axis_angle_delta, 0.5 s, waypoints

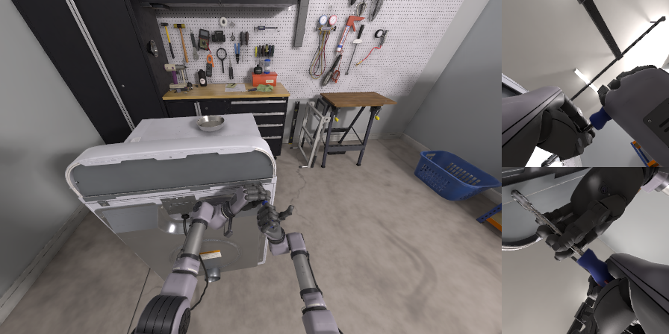R 565 -87 964, 4 -40 92, 0 92 40, 16, tips 9 8 124, 22 42 67, 5 37 60, -11 36 60, -27 36 56. L 637 -57 903, 18 -98 -3, -1 3 -100, 0, tips 14 -47 122, 21 -51 125, 5 -46 123, -11 -48 123, -30 -56 109. Base. Head 0 40. Camera 243 0 1385, 76 0 -64, 0 -100 0

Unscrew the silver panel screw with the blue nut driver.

right position: -0.3 -0.7 0.5; rotation: 0.22 -0.84 -0.49 9.2; gripper: 2.1; thumb: 0.0 0.0 0.0; index: 0.0 0.1 -0.6; middle: 0.0 0.8 0.6; ring: 0.0 0.3 -0.4; little: 0.0 0.2 -0.7
left position: 0.5 0.8 0.3; rotation: -0.10 -0.29 0.95 0.4; gripper: 0.0; thumb: 0.7 -3.4 -2.3; index: -0.2 2.4 -1.3; middle: 0.0 0.8 -0.6; ring: 0.1 0.7 -0.4; little: 0.0 0.2 -0.1
base: 0.0 0.0 0.0
